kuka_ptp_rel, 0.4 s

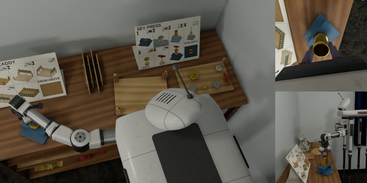R joints -91 95 93 54 84 90 113, 536 604 155, 0 -1 -100, -97 -25 0, 48. Torso joints 669. Base. Camera -166 280 1714, 40 -16 -90, -30 -95 4

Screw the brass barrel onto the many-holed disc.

PTP_REL {A1 0.41, A2 -0.41, A3 -0.47, A4 -0.52, A5 0.76, A6 0.50, A7 36.76}
GRIP(59.5)
